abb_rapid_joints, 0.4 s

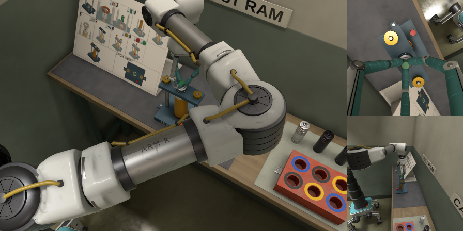R joints 111 59 -111 111 98 -84 -56, 545 -324 193, 0 -1 -100, -25 97 -1, 12, tips 0 -11 199, 11 6 198, -11 7 199. Torso joints 423. Base. Camera -74 -487 938, 54 17 -82, 29 -96 0
MoveAbsJ [111.4,59.5,-110.6,110.6,98.4,-84.4,-55.5], vmax, fine, tool0;
g_MoveTo 11.7;
Set_thumb [0.0,-10.9,198.7];
Set_index [11.2,6.4,198.5];
Set_middle [-11.0,7.0,198.6];
Set_torso [423.2];
Set_base [0.0,0.0,0.0];

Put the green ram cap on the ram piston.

MoveAbsJ [110.4,59.4,-110.8,110.5,97.6,-83.6,-55.5], vmax, fine, tool0;
g_MoveTo 0.0;
Set_thumb [0.0,-5.2,196.7];
Set_index [1.9,0.8,194.8];
Set_middle [-1.8,2.2,195.2];
Set_base [0.0,0.1,0.0];
